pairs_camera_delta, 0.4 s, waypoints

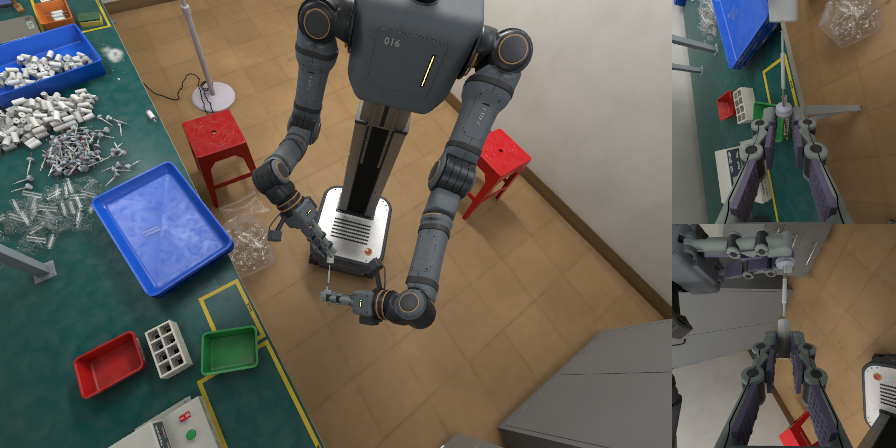R -24 65 788, 54 74 40, -65 7 75, 13. L -15 182 774, -78 4 63, 63 16 76, 14. Camera 1038, 9 -45 -89

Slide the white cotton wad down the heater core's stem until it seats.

R: position x=-1 y=+1 z=-1 rotation rx=+0.4 ry=+0.5 rz=+0.5 grip=-2 | L: position x=+0 y=+0 z=+0 rotation rx=-0.1 ry=+0.0 rz=+0.0 grip=-5
